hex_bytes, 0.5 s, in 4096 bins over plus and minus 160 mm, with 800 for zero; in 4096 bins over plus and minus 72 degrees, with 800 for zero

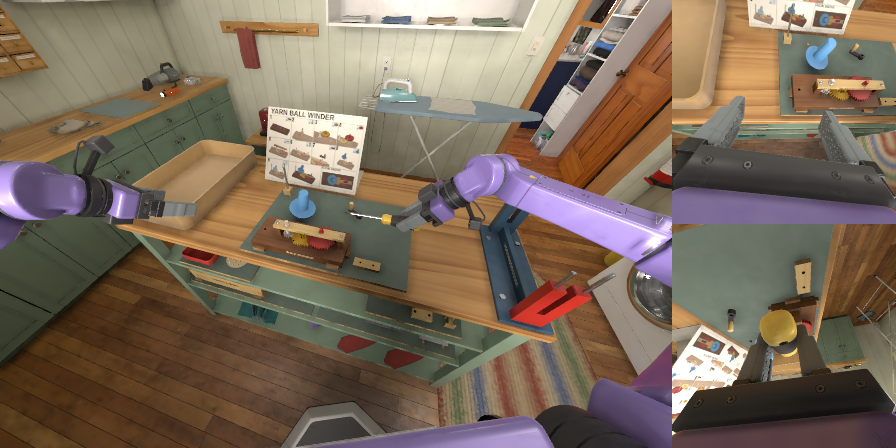R 177 412 412, -59 79 18, -30 0 -95, 33. L -364 327 385, 31 67 67, 90 1 -43, 94. Base. Head -6 46. Camera 594, 0 72 70, 100 0 0

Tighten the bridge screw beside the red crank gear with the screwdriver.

6B881E7568198336CFFFF800800800800800800000800800801800800
